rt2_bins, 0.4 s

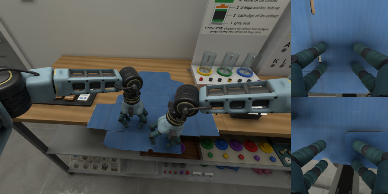R 399 -36 869, 0 23 -97, -1 -97 -23, 39, tips 19 -28 131, 19 28 130, -19 28 131, -19 -28 131. L 477 79 858, -4 0 -100, -1 -100 0, 40, tips 19 28 131, 19 -28 131, -19 -28 131, -19 28 131. Base. Camera 132 5 1348, 72 5 -70, 7 -100 0

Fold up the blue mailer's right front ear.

0 128 102 169 147 127 127 167 128 128 128 128 128 128 128 128 128 128 128 128 128 128 128 128 128 128 165 128 128 128 128 128 128 128 128 128 128 128 128 128 128 128
